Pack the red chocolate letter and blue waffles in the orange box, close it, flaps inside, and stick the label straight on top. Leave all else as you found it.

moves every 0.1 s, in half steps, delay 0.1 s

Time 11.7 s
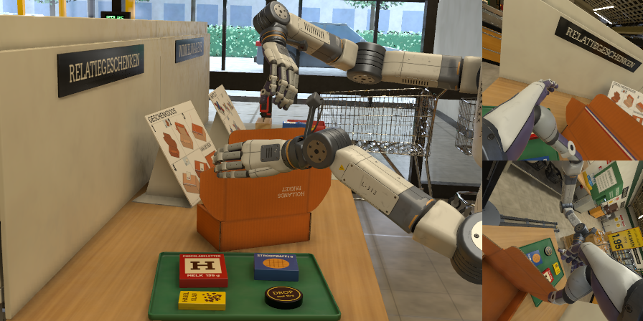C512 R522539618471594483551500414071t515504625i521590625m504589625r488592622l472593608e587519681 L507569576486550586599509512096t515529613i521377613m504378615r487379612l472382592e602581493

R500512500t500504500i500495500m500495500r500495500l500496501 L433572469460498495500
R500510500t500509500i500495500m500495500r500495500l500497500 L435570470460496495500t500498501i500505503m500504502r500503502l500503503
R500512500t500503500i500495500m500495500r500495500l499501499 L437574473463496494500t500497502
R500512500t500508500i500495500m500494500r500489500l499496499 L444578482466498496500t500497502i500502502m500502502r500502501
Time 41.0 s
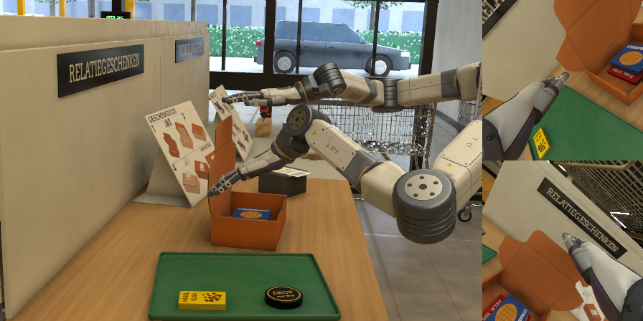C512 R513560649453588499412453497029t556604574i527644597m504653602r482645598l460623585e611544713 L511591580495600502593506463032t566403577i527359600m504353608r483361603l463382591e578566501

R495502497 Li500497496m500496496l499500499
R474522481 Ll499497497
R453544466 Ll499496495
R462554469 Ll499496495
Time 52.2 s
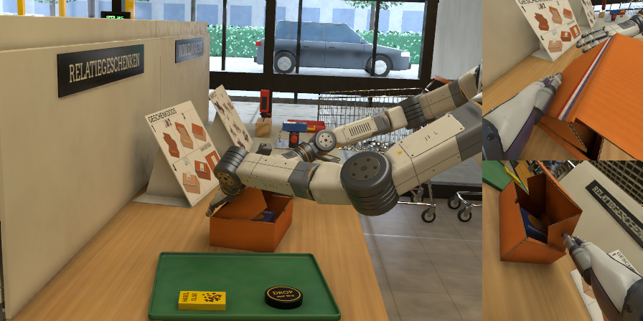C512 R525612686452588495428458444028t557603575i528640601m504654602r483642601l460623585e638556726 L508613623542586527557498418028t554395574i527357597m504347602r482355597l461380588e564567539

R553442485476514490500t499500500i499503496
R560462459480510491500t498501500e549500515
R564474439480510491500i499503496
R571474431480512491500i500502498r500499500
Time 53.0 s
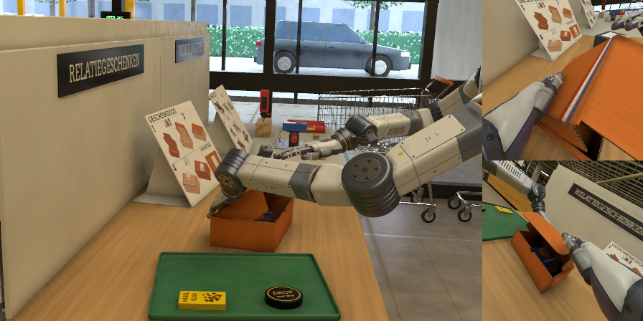C512 R550597663461588475416454472030t557604574i527644596m504654602r482642602l460623585e658561729 L508614623542586528557498418029t556396574i527357597m504347602r482355597l460379588e564568539

R526512396480512491500t497501500r500503496
R525514393480510491500t496501500
R519518404481510492500t499500500 Lt500500501
R511528424485508494500 Lt501500501
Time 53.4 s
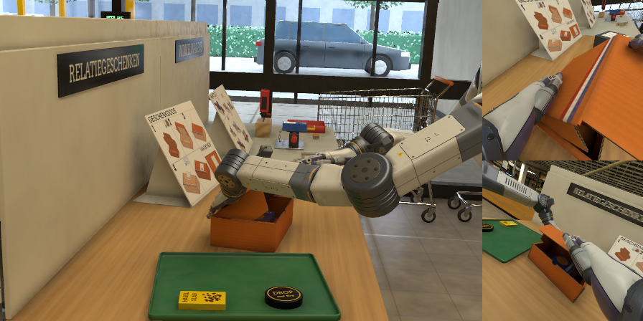C512 R555598644463586466412456484029t554604574i527644597m504654602r483642601l460623585e659578717 L508614623542586528557498418029t555396574i527357597m504347602r482355597l460379588e564568539

R497536455490504497500 Lt500500501
R484544483r500502496 Lt501500500
R472544501 Lt502501499
R465540506r500502497
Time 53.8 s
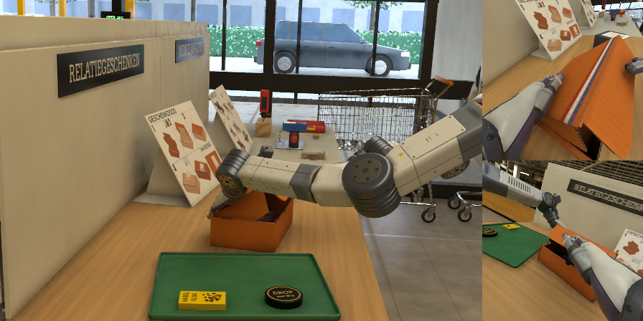C512 R555606634463584461411456491030t555604574i527644597m504654602r483644599l460623585e659589707 L508614623542587527557498418030t556396575i527356596m504347602r482355597l460379588e565568539

R468534505r499501497 L500504500502500505500t500499500
R485530503r497501497 L500510500504500514500e509508480
R497528501r496501497 L500518500505500521500t498499500i501502502
R503526499r496501497 L501520498505500525500t495498500l500498497
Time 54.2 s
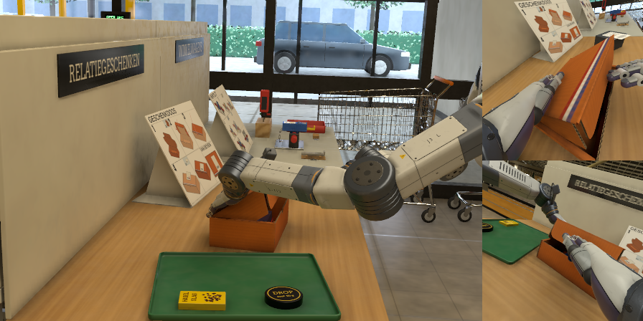C512 R551612634462584461411456491030t555604574i527644597m504654602r485645598l460623585e657590705 L508615623536588529557504418031t558397574i526355595m504347602r482355597l460379588e565569537

R503528499r495500496 L501522498505500525500t494498501i502502502
R503526499r495502495 L500522500505500525500t498500501i502502503
R504524500r496502494e502500501 L500522500505502525500t501501501
R504524502r496501496e504500502 L500522500505502525500t502501500
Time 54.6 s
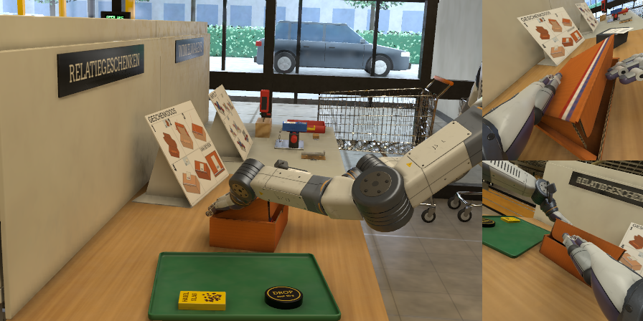C512 R552617634463584461411456491029t555604574i527644597m504653602r483645596l460623585e659591703 L507618623520592533556517419029t553395574i527356596m504347602r482355597l461379588e569573533

R510514503e510500503 L500522500505500525500t503501500i501501501
R524496501r497502498e520498506 L500522500504500527500t504501500
R532482503e525492513 L500520500504502527500
R533478511r500501500 L499520502505502525500t503501500i500502502
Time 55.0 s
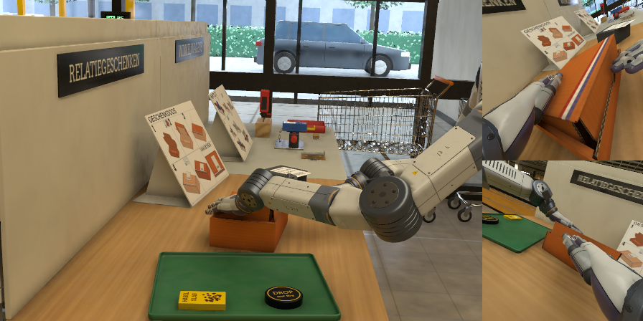C512 R555620634463584461410457491029t555604574i527644597m504653602r480644595l460623585e662591703 L505621623506593536553527420029t555396574i527356596m504347602r482355597l461379588e572577530

R528480519r503498504 L497518501505500525500
R521482529r503498505 L495518502505500525500i500502502
R515486535 L495518502505500525500t502501500i500502502
R512486538 L495518502505500525500
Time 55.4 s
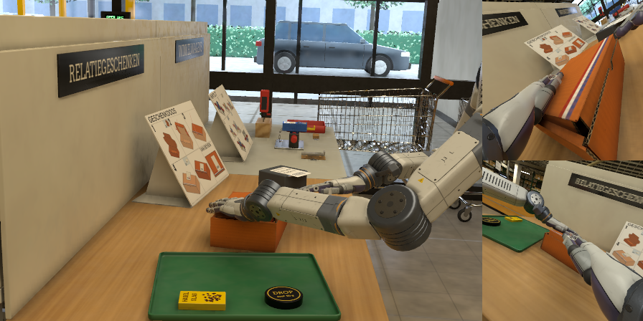C512 R561615638463584461410457491030t555604574i527644597m504653602r482645597l460623585e667588708 L504624624489591540546540421029t557396574i527357597m504347602r482355597l461379588e576580528

R509488530r500501500 L497516501503500520500t501501501
R505494516 L498512499501500512500
Lt500500501
Rr500501499 Li500501502
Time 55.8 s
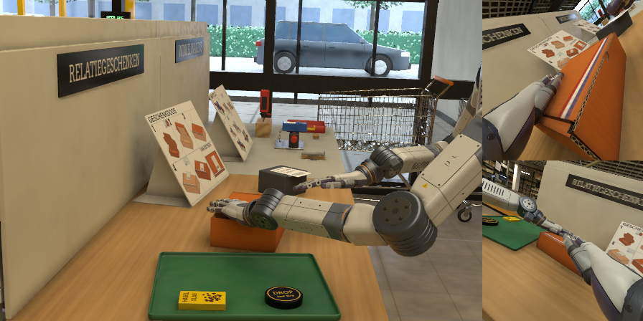C512 R563613643463584461410457491030t555604574i527644597m504653602r482646597l460623585e670583713 L503625624479588542541547422030t557397575i527357597m504347602r482355597l461379588e579583528

Rr500501498 Lt501500500
Lt499500500i500501501
Lt501500500i500501500
R497502501r500501498 Lt498499500
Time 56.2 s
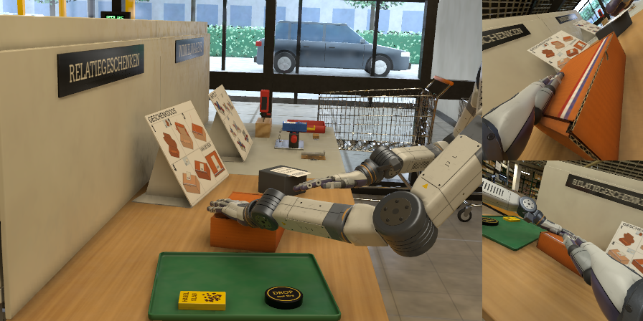C512 R563613643463584461410457491030t555604574i527644597m504653602r482644599l460623585e670583713 L503625624478588542541547422030t558397574i527357597m504347602r482355597l461379588e579583528

Rr500501498 Li500501501
Rr500502497 Li500502502
Rr500502497 Lt499500500
hold
Li500501502
Rr500501499
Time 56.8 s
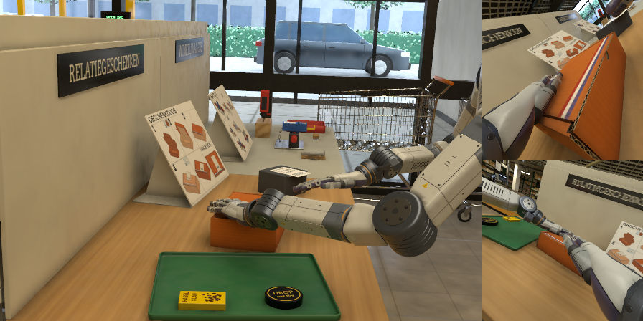C512 R563613643463584461410457491030t555604574i527644597m504653602r483642601l460623585e670583713 L502625624479588542541547422029t554396574i527357597m504347602r482355597l461379588e579583528

Rt511493505i499495506m500498503 Lt500501501
Rt523468520i499487513m501487511r501474516l501492508
Rt514438538i498473522m502475518r504425515l505461519 Lt501501501
Rt480416544i498473519m502462518r507404478l515426503 Lt503501500l500501500
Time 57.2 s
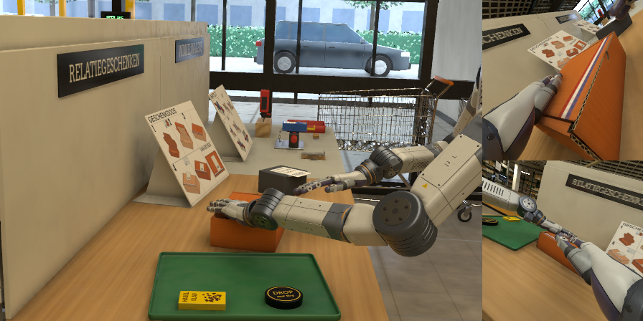C512 R563613643463584461410457491035t567594581i526638603m504649607r483636607l460621587e670583713 L502625624479588542541547422029t553396575i527357597m504347602r482355597l461379588e579583528

Rt442416529m501467512r506433449l517429469 Li499501501
Rt451447512i499487506m500480505r503475457l504459459
Rt468472498l506491471 Lt502501500l499496495
Rt488490497r500499493l504500493
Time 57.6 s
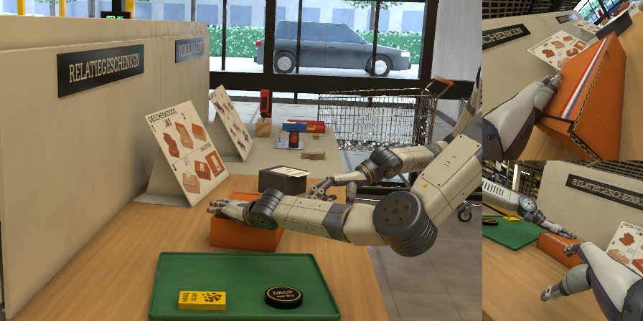C512 R563613643463584461410457491096t524495625i524609623m506607625r490540571l476538566e670583713 L502625624479588542541547422029t555396574i527357597m504347602r482355597l461382591e579583528

Rt493495498l502501496 Lt503501500
Rr500500497
Rl501500498 Lt503501500
Lt501500500
hold
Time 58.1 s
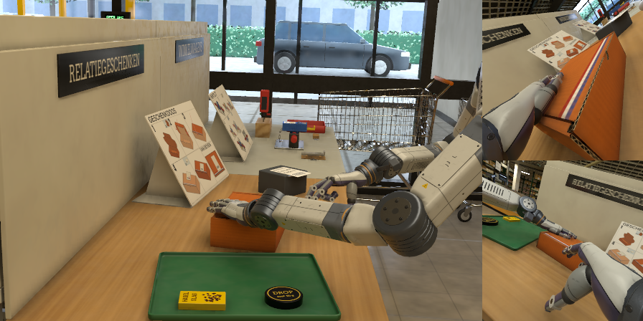C512 R563613643463584461410457491096t515488623i524606624m506607625r490540566l479539560e670583713 L502625624479588542541547422030t557397574i527357597m504347602r482355597l461379588e579583528

Lt499500500i500501501
hold
Lt499500500
Lt499500500
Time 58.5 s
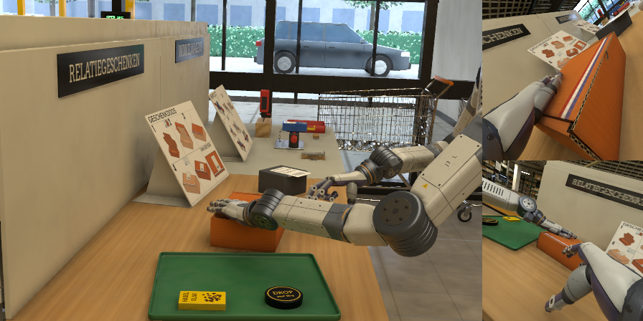C512 R563613643463584461410457491096t515488623i524606624m506607625r490540566l479539560e670583713 L502625624479588542541547422029t555396574i527357597m504347602r482355597l461379588e579583528

hold
Li500501500
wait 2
Li499502502
Lt502500501i499501501
hold
Li500501501
Lt501501500
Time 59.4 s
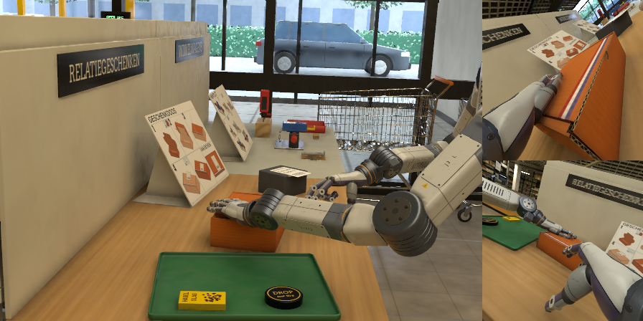C512 R563613643463584461410457491096t515488623i524606624m506607625r490540566l479539560e670583713 L503625624479588542541547422029t555396574i526357596m504347602r482355597l461379588e579583528

Lt501501500i500500501
Lt501500500
Lt504501500i500501502
Lt502501500i500501502
Lt499500500
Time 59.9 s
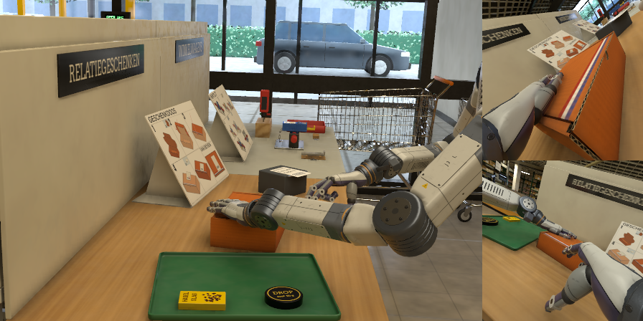C512 R563613643463584461410457491096t515488623i524606624m506607625r490540566l479539560e670583713 L503625624479588542541547422030t557397574i526356597m504347602r482355597l461379588e579583528

hold
Li500501501
Lt499500500
hold
Li501500500
Li500501500
Li500501500l500501500
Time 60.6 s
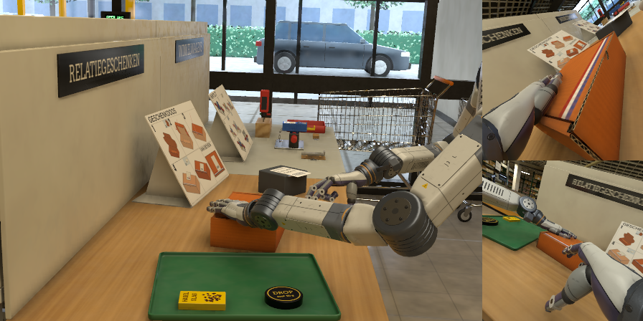C512 R563613643463584461410457491096t515488623i524606624m506607625r490540566l479539560e670583713 L502625624479588542541547422029t554396574i527356597m504347602r482355597l461379588e579583528

Lt499500500
Li500500501
Lt499499501i500499500l499496495
Lt499499501i500501502
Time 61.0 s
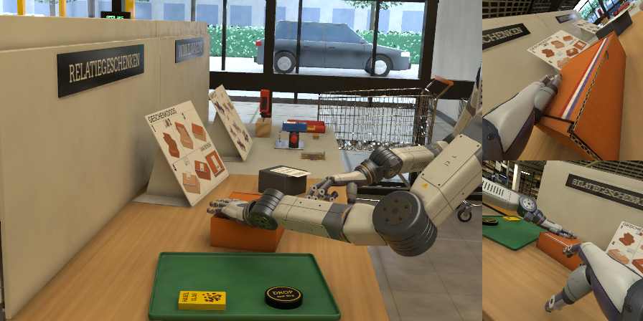C512 R563613643463584461410457491096t515488623i524606624m506607625r490540566l479539560e670583713 L502625624479588542541547422029t552396574i527356596m504347602r482355597l461382591e579583528

Lt497499500i500501501
Lt498500500
L498506499i500500499
Lt499500500i500501501
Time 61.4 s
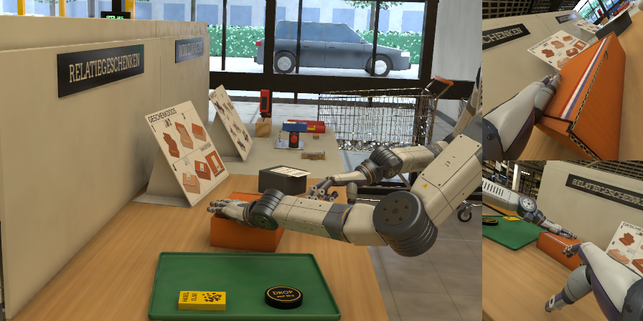C512 R563613643463584461410457491096t515488623i524606624m506607625r490540566l479539560e670583713 L503625624479588542541547422028t550395574i527356596m504347602r482355597l461380588e579583528

R500500509504506502500t500503501i500497501m500497500 L501500498
R498498533510518507500 L502484496500502500500
R499496554514528512500t500505501i500495501m500495500 L502468492497504501500t499499500
R499494565518534514500t500506501m500499500l500501500 L501460485496506500500t503501500
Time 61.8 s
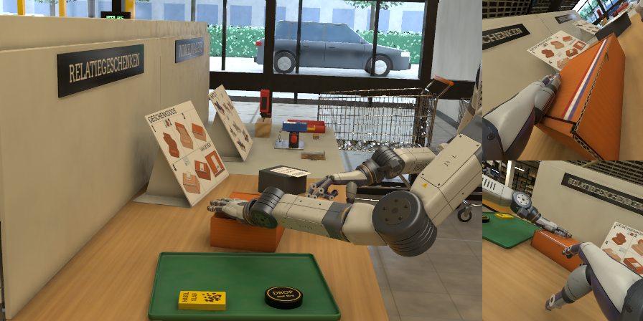C512 R562613648458585468411454496096t515490624i524603625m506604625r490540566l479539560e672585711 L503623624479589541541546421028t550395574i527357597m504347602r482355597l461380588e579583528

R498494567520536513500t500510502i500495501m500498500r500501499l500501499 L502466479494510499500t505501500
R497496566520536513500t500502500i500498500m501500500r500501500l500501500 L501476473492512498500
R497498566518536514500t500505501i500497501m500497500r500500499l500500499e539532439 L502482471492512498500t503501500
R497498566518534514500t500499500i500499500m500498500r500500501l500499500e534532436 L502486471490512497500
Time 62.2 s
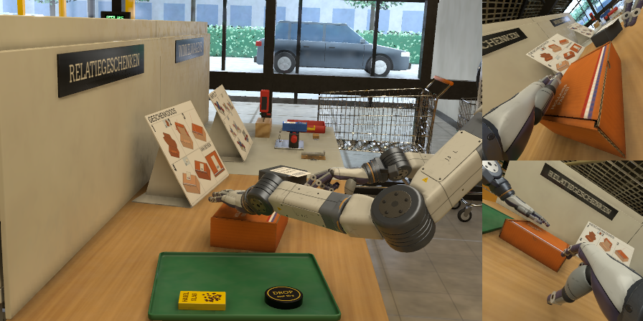C512 R562612663445583491417446511087t515497625i524598626m507602625r490541566l479540559e683592701 L503617619482591538535542416029t555396574i527357597m504347602r482355597l461379588e576579523

R498496564520534513500t500503500i500496500m500490500e527534428 L503484472490512497500
R498496564520534513500t500501499i500498499m500495500e519534422 L502486474490510497500
R497496566519536515500i500497500m500495500e512532418 L503486472490510497500
R495498565519536515500t500503500i500496500m500495500 L502486471491512495500
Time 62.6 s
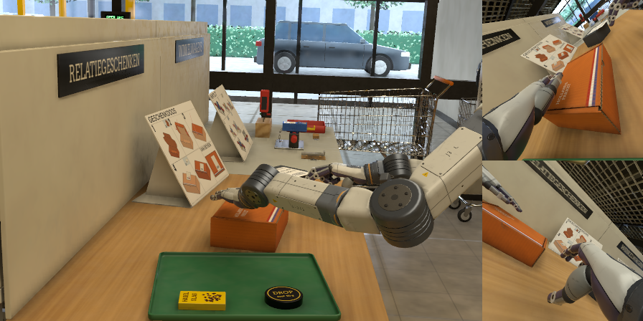C512 R561611677438577515426436522079t515500625i524595625m506595625r490540566l478539559e689598687 L504614613487594533529535411029t555396574i527357597m504347602r482355597l461379588e574575520

R496498563518536512500t500505500i500495500 L502486471491512495500
R495496565520536513500t500505500m500495500 L502488474490512497500
R495498565519534515500t500504500i500496500m500495500e478520427 L503486472490512497500
R494500562518534514500t500504500i500496500m500495500e471512464 L503486472490512497500
